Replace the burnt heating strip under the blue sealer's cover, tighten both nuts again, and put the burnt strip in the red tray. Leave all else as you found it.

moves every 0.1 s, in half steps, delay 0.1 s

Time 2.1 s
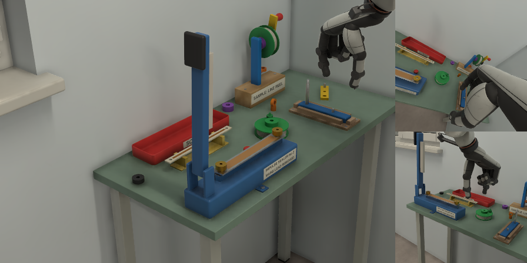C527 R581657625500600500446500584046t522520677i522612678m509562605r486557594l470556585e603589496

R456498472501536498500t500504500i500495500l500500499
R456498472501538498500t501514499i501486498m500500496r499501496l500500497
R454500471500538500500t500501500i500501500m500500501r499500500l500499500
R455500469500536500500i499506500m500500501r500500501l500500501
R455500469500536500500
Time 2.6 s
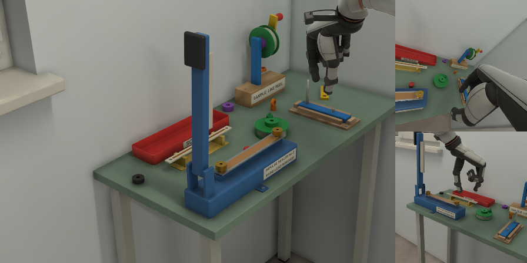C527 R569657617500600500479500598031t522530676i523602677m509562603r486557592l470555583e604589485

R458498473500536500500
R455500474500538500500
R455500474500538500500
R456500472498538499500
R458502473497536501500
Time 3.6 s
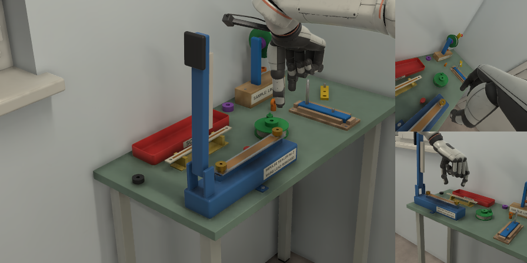C527 R546658603501600502544498590041t522524677i521610678m509562605r486557594l469556585e602588491

hold
hold
hold
hold
R500500500
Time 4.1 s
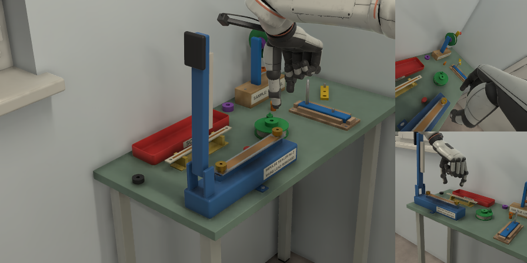C527 R546658602500600500546499589041t522524677i521610678m509562605r486557594l469556585e601589491

hold
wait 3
R499514502t500505500i500497500
R498532508t500506500i500495500
R495552513
R494562515t500501500i500499500
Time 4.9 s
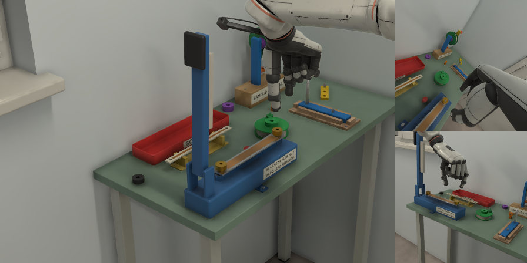C527 R545661603500600500546500589036t522527677i521607678m509562605r486557594l469556585e600589492

R492564514500498500500t500509499i501491499m500500499r500500499l501500499
R493554512t500501500i500498500m500500501r500500501l501500500
R495538509t500506499i500494499m500500499r500500499l501500499
R497522505501500503500t500496500i499502500m500500501r500500501l500500501
R499510502
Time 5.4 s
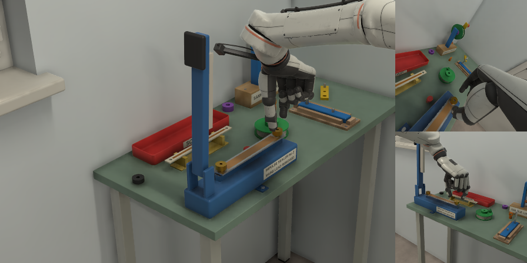C527 R543677607501600500545500589027t522533676i522602678m509561605r486557594l470556584e596589497

hold
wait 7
R501498498
hold
hold
hold
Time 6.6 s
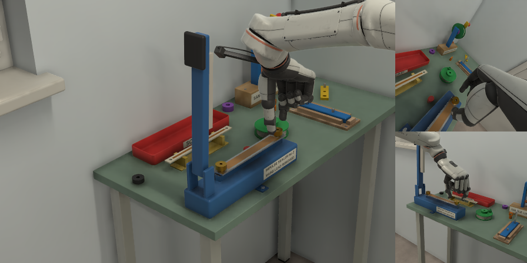C527 R543678607500600500545500589031t521530676i521603678m509561605r486557594l470556585e596589497

R502506501t500504501i500497501
R502514501
R502518501t500505500i500496500
R502518501t500505500i500493500
R502512501t500505500
R501506498t500504500i500494500
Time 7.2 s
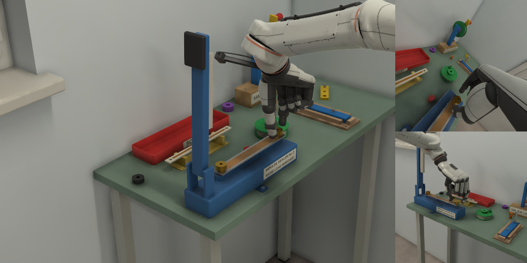C527 R543682607500600500545500589023t522535677i522599678m509561605r486557594l470556585e595589498

R501502498t500505500i500493500
Rt500505500i500494500
Rt499505500i500493500
Rt499505500i500493500
Rt500505500i501493500
